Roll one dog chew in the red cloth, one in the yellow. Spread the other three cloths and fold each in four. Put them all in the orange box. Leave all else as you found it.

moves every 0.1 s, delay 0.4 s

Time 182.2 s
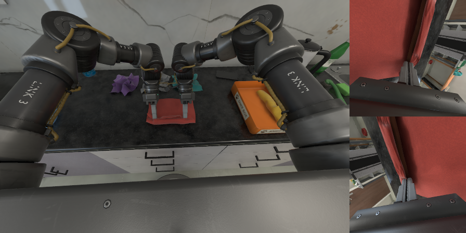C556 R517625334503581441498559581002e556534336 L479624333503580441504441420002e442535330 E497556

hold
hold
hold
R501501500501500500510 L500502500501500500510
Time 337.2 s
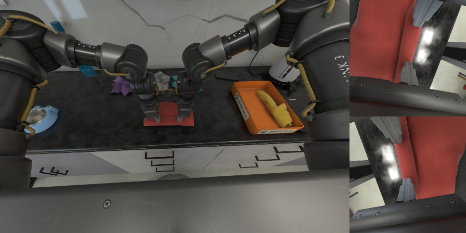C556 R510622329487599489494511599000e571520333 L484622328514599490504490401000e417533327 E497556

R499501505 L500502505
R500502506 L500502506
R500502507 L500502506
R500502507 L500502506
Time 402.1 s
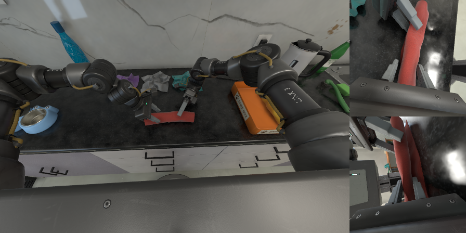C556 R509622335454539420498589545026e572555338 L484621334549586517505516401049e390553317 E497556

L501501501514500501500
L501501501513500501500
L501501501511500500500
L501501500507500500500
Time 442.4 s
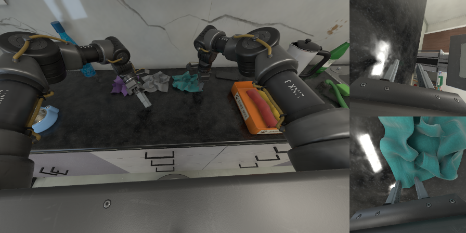C556 R544629395500600500495500600034e564545338 L472611342554559440503427432046e413543327 E497556

R500504500500500500495
R500505500
hold
hold
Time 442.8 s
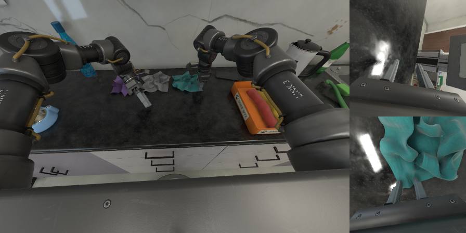C556 R544629395500600500495500600030e563545338 L472611342554559440503427432046e413543327 E497556

R500504500500500500495
hold
R500505500
hold
R500505500499500500496
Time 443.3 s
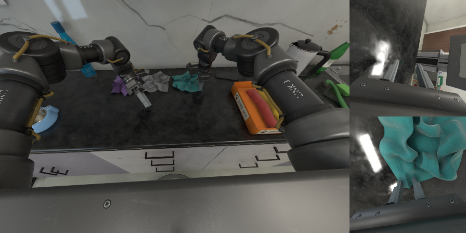C556 R543629395500600500495500600020e563545338 L472611342554559440503427432046e413543327 E497556

R500504500
hold
R500505500
R500505499500500500495
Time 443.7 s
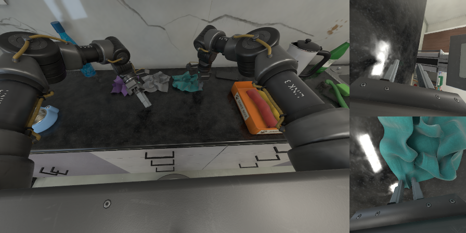C556 R543629395500600500495500600017e563545338 L472611342554559440503427432046e413543327 E497556

hold
hold
hold
R500504500499499500494
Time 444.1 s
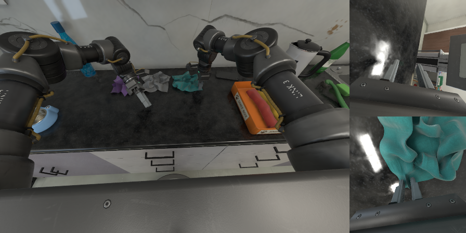C556 R543629395500600500495500600012e563545338 L472611342554559440503427432046e413543327 E497556

R500504500499499500494
R501505500500500500500
hold
hold
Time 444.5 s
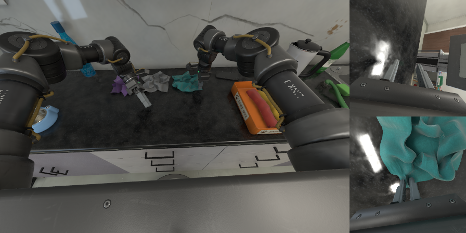C556 R543629395500600500495500600005e563545338 L472611342554559440503427432046e413543327 E497556

hold
hold
hold
hold
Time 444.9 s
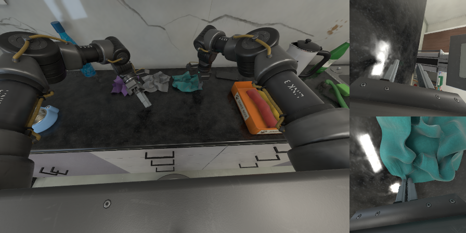C556 R543629395500600500495500600003e563545338 L472611342554559440503427432046e413543327 E497556

R500504500
hold
R500505500
hold
hold
hold
hold
hold
hold
R501504500
hold
R501505500
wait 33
R500498499
R500495497
R500490496
R501487494
R501486494500500499500
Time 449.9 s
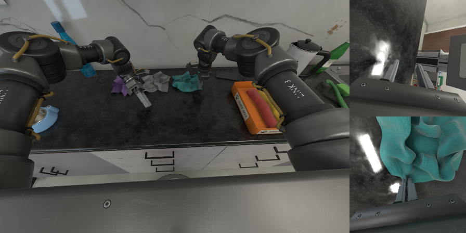C556 R543629394500600500495500600003e564545338 L472611342554559440503427432046e413543327 E497556

R500489496
R500494498499500500500
hold
hold
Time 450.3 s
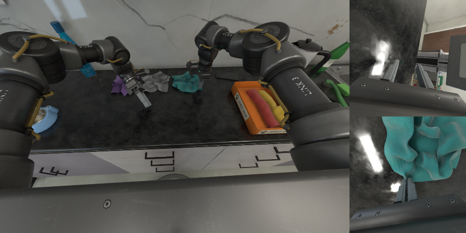C556 R543624392500600500495500600003e567541337 L472611342554559440503427432046e413543327 E497556

hold
R499498493e509492499
R499496486e519485498
R499493480e525482497
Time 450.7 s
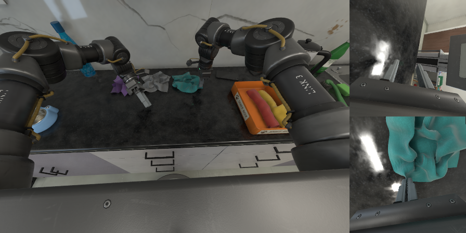C556 R543623392500600499495501600003e567540337 L472611342554559440503427432046e413543326 E497556

R499492478
R498491476501500500500
R498492475e523486495
R498492474e520483494
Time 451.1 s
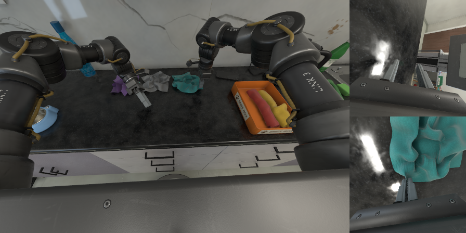C556 R543622387500600499495501600003e573535337 L472611342554559440503427432046e413543326 E497556

R498492473e515485495
R498492472
R498494473
R498496474
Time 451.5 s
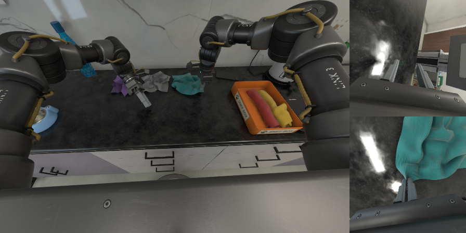C556 R542618378500600501495499600003e582530335 L472611342554559440503427432046e413543327 E497556

R499497475
R498498475
R498500475
R498501474499500501500
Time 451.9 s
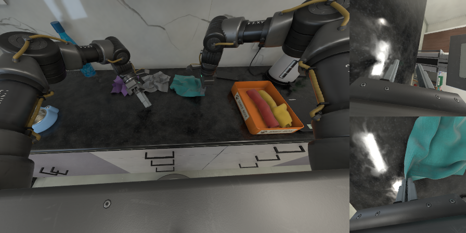C556 R542616368500600501495499600003e588527333 L472611342554559440503427432046e413543327 E497556

R498502474499500502500
R498502474
R498502474500500502500e511500497
R498502474500500503500e511499496
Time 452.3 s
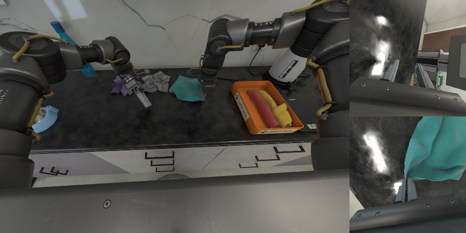C556 R541616358500600500495500600003e592526332 L472611342554559440503427432046e413543327 E497556

R498502475
R499503476499500503500
R498502477
R498503479499500503500
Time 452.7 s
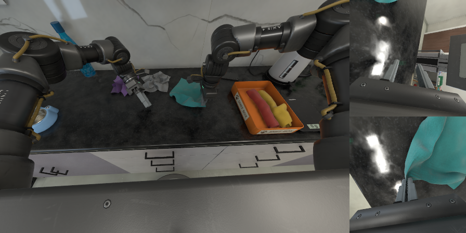C556 R540617348497600500495499600003e597527331 L472611342554559440503427432046e413543327 E497556

R498502481500500502500
R499502484500500502500
R499501487
R500500492
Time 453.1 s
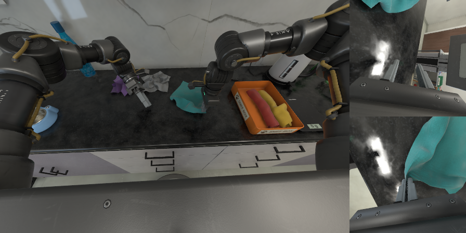C556 R539618339494600500495500600003e600528330 L472611342554559440503427432046e413543327 E497556

R500500496
hold
hold
hold
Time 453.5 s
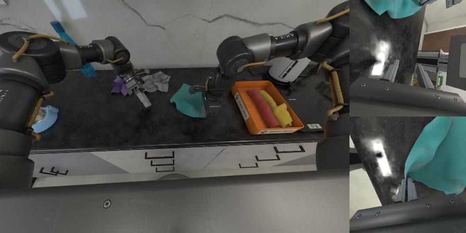C556 R539618334492600500495500600003e602528330 L472611342554559440503427432046e413543327 E497556

hold
L501499501504501500500
L502499502509502499500
L502499503513503498500
L502499502515503498500
L503499503516504498500
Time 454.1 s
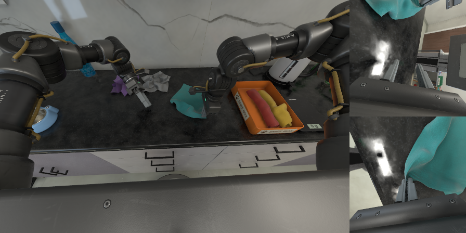C556 R539618333492600500495500600003e602528329 L472611342554560440503428431046e412542326 E497556

L504498503517505499497
L505498504518505499500
L504497504518505499500
L504498504518506499500
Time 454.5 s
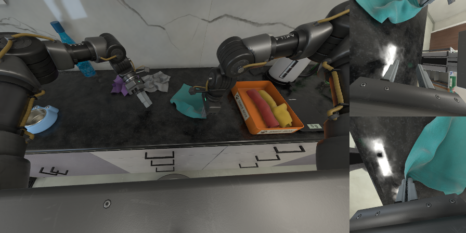C556 R539618333492600500495500600003e602529329 L473611344553569450498442418046e405542324 E497556

L504498505518506500500
L506499505517506500500
L507499505517506501497
R500500500 L508501505516507502500
